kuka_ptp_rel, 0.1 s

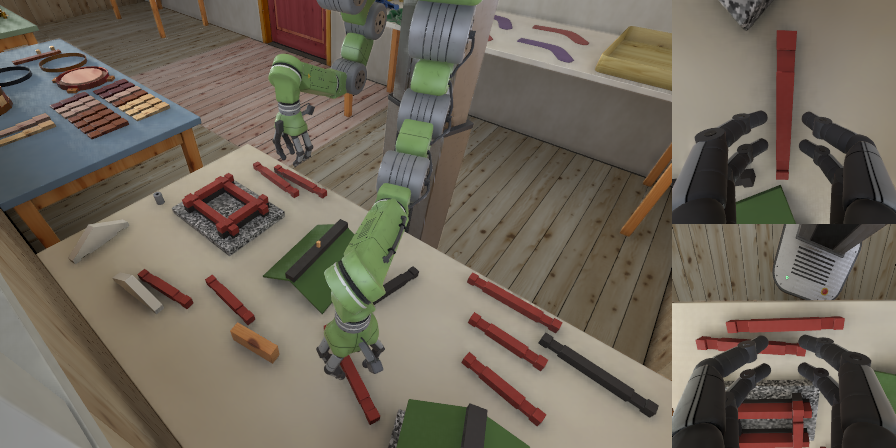R joints -25 -51 70 97 109 160 24, 307 -90 110, 0 0 -100, -34 94 0, 33, tips 19 -25 146, 18 24 146, -18 24 147, -18 -24 147. L joints 39 14 43 44 136 125 -88, 476 518 53, 0 0 -100, 100 -8 0, 38, tips 18 27 147, 18 -27 147, -18 -27 147, -18 27 147. Torso joints 725. Base. Camera 670 801 756, -36 -62 -70, -87 49 0

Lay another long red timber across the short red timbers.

R: GRIP(33.0)
L: PTP_REL {A1 0.01, A2 0.06, A3 -0.76, A4 0.13, A5 0.55, A6 -0.90, A7 0.54}
L: GRIP(35.5)
L: SET_thumb({thumb_x 0.0, thumb_y -2.8, thumb_z 0.1})
L: SET_index({index_x 0.0, index_y 2.7, index_z 0.0})
L: SET_middle({middle_x 0.0, middle_y 2.7, middle_z 0.0})
L: SET_ring({ring_x 0.0, ring_y -2.7, ring_z 0.0})
